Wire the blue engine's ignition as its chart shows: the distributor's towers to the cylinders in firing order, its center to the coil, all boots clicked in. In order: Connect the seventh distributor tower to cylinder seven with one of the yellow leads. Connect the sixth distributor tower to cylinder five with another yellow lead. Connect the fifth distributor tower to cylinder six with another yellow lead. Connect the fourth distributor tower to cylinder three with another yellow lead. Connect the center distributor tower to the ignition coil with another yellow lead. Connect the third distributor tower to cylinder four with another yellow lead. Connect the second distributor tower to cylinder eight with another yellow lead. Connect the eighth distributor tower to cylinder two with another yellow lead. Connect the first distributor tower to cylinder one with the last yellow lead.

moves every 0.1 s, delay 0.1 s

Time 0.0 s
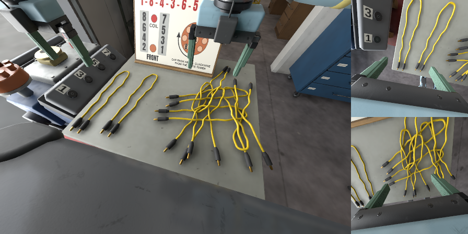C557 R528550320501600500596499473110e588509273 L429551330500600499596500472110e375502276 E516557

hold
R500498500 L500498500
R500492500e500501502 L500493500e501489497
R500485500e499498503 L500485500e502479495
R500480499e499492502 L500479500501500500500e503472494
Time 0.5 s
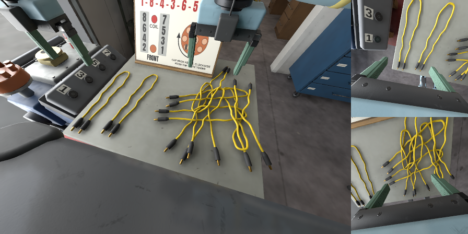C557 R528549320501600500596499473110e588511274 L429551331500600499596500472110e375503276 E516557

R500476499501500500500e497487500 L500475499e503470494
R500472500e496483499 L500472499e504469494
R500474499e496483499 L500475500e503472496
R500478500e496482498 L500478500e502474496
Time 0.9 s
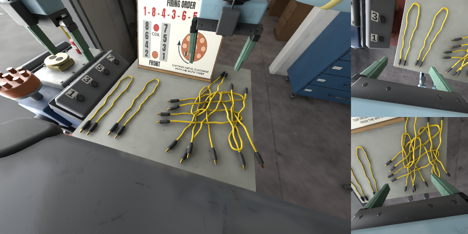C557 R529547323501600501596500473110e588515277 L429549333500600500596500472110e377499276 E516557

R500479500e496481497 L500478500e502474496
R500478499500500499500e496481497 L500478500501500500500e502473495
R500477499e496480496 L500478499e502472495
R500478500501500500500e496479495 L500478499e503472495
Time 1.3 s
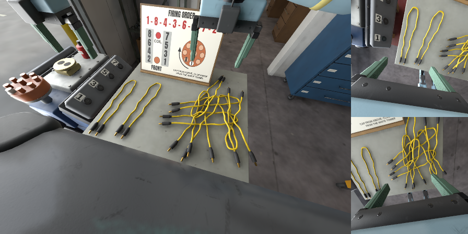C557 R530548326501600501596499473110e587517280 L431549337500600501596500472110e380498279 E516557

R500480500e497480494 L500479500e503473496
R500480500e495480494 L500480500e503473496
R500479500e494478493 L500479500e504471495
R500482500e494480492 L500481500e505472496
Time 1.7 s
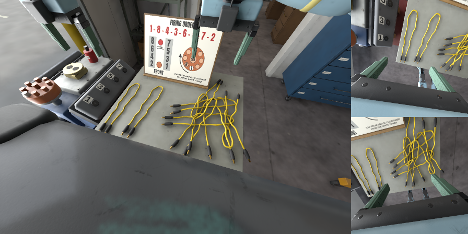C557 R531549332501600502596500473110e587519283 L432551343500600501596500472110e383497283 E516557

R500484500e492481492 L500483500e505473496
R500487501499500500500e491483490 L501487501e506474497
Re492490492 L501494502499500500500e507480500
R501503502498500500500 L500502502498500500500
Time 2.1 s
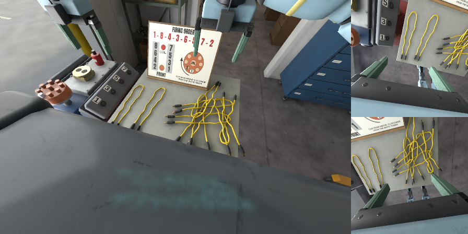C557 R534554341501600501596499473110e586521288 L435555352500600501596500472110e388496290 E516557

R501506502
R500502501500500500500 L500501500
hold
R500496498
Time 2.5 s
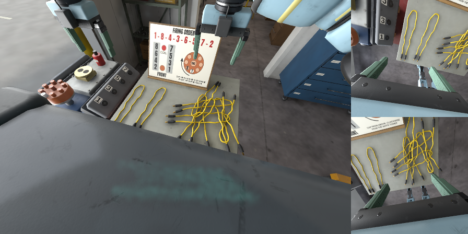C557 R534557343501600500596499473110e585523289 L435558353500600499596500472110e390495292 E516557

hold
R500499500500500501500
R498499500
R495499498499500503500
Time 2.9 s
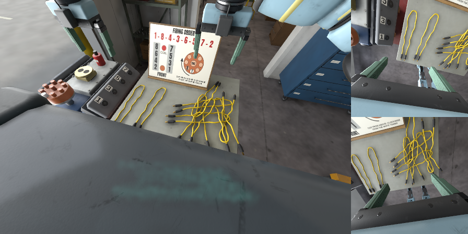C557 R534556343500600500596500473110e586522289 L435557353500600499596500472110e389495292 E516557

R493500497499500505500
R491500496498501506500e503499499 L500499500
R489499495498501508500e503497499
R487498495497502510500e505499498
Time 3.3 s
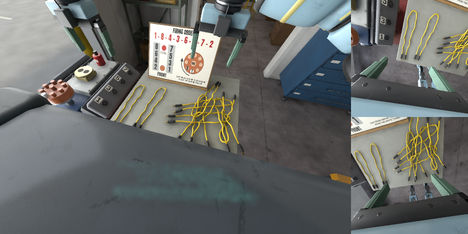C557 R531557341493600498596506472110e586523289 L435557353500600499596500472110e389495292 E516557

R484498494497502511500e505500498
R482498492496502512500e505501499
R480495491495503514500e506501498
R479493491494504516500e507502498
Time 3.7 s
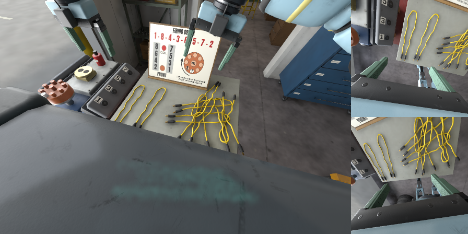C557 R524556338476597493593521468110e588523288 L435557353500600499596500472110e389495292 E516557

R478491490493505517500e508502497
R477488489492505518500e509502497
R477484489491506519500e509502497
R477480490489507520500e509503497
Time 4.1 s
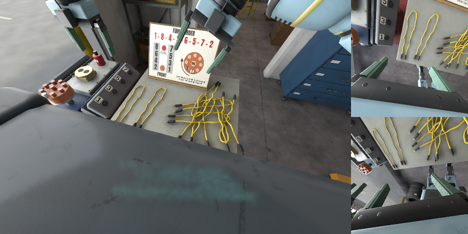C557 R514552334451586485582540459110e592524287 L435557353500600499596500472110e389495292 E516557

R477475491488509521500e510502496
R479473492487510522500e511503496
R481469494485510523500e511503496
R483466496483511523500e511503496
